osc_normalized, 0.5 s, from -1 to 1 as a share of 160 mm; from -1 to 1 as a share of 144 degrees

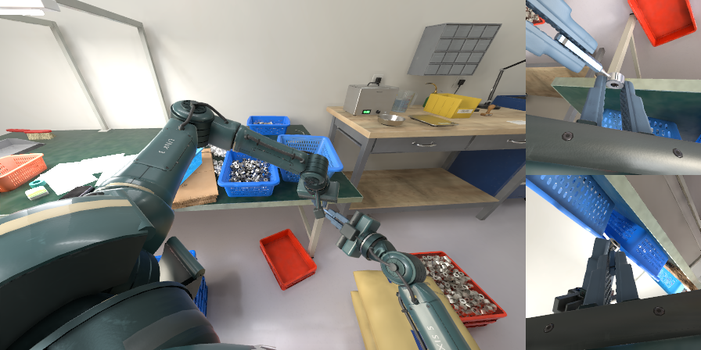R 529 148 88, 45 87 -20, -57 10 -82, 7. L 559 201 87, 49 -1 -87, -27 95 -16, 19. Camera 97 58 494, 63 55 -55, 65 -76 0

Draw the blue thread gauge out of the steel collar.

[0.001, -0.002, -0.004, -0.199, -0.391, 0.091, 1.00, 0.000, 0.000, 0.000, 0.000, 0.000, 0.000, 0.99]
